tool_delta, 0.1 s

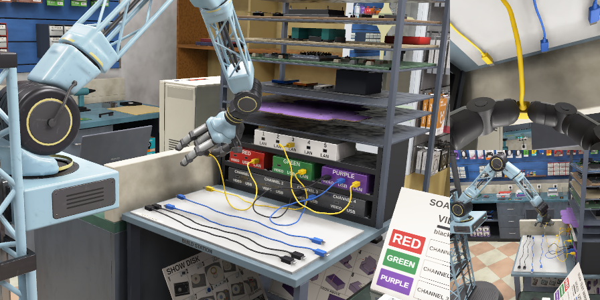R -39 405 1685, -40 76 51, -85 -11 -51, 7, tips 0 -18 158, 30 94 176, 0 13 160, -30 94 176. Base. Camera 579, 1 23 97, 100 -3 0

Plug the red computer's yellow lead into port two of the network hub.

R499487480512496513493t500517490i500500500m500474483r500500500 B500500500
